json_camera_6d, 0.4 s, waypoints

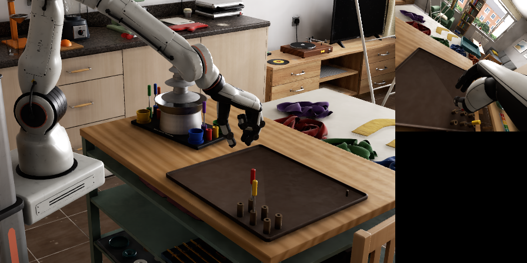R 119 21 1643, 6 91 40, 92 -20 34, 23, tips 20 45 176, 34 89 178, 9 89 178, -14 58 87, -30 57 79. Base. Camera 1703, 0 -93 -37
{"arm": {"position": [0.119, 0.021, 1.643], "rotation": [-0.389, -0.351, 0.852, 0.919, -0.205, 0.336], "gripper": 0.023, "thumb": [0.020, 0.045, 0.176], "index": [0.034, 0.089, 0.178], "middle": [0.009, 0.089, 0.178], "ring": [-0.014, 0.058, 0.087], "little": [-0.030, 0.057, 0.079]}, "base": [0.000, 0.000, 0.000]}

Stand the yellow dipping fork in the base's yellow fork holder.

{"arm": {"position": [0.149, 0.093, 1.519], "rotation": [-0.365, -0.351, 0.862, 0.929, -0.197, 0.314], "gripper": 0.023, "thumb": [0.020, 0.045, 0.176], "index": [0.033, 0.089, 0.178], "middle": [0.009, 0.089, 0.178], "ring": [-0.014, 0.058, 0.087], "little": [-0.029, 0.057, 0.079]}, "base": [0.000, 0.000, 0.000]}
